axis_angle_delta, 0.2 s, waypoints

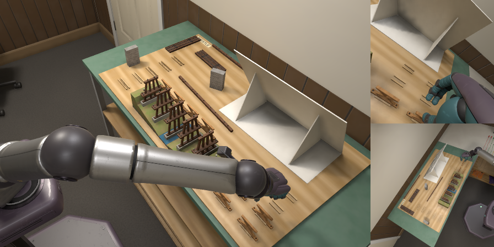R 603 -417 111, 0 0 -100, 100 1 0, 21, tips 15 29 125, 24 65 125, 6 65 125, -10 40 66, -21 39 59. Base. Camera 193 -633 861, 39 55 -74, 82 -58 0

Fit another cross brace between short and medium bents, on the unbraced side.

position: -0.1 -3.5 -2.6; rotation: -0.34 -0.54 -0.77 0.6; gripper: 2.1; thumb: 0.0 0.0 -0.1; index: -0.1 0.0 0.0; middle: 0.0 0.0 0.0; ring: 0.0 0.0 0.0; little: 0.0 0.0 0.0
base: 0.0 0.0 0.0
